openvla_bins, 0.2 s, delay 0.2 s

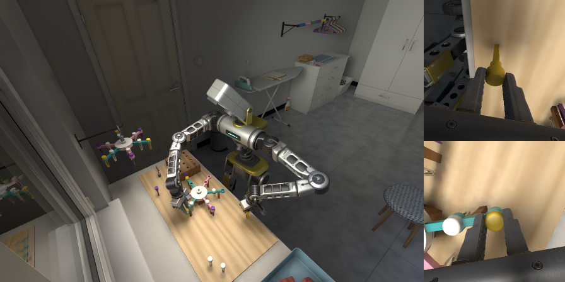R -147 393 1182, 29 82 50, -39 57 -72, 22. L 203 392 1173, -5 66 75, -90 30 -32, 23. Base. Camera 1113, -6 -80 -59

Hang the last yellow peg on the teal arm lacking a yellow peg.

128 128 128 128 128 128 86 128 128 128 128 128 128 36 128 128 128
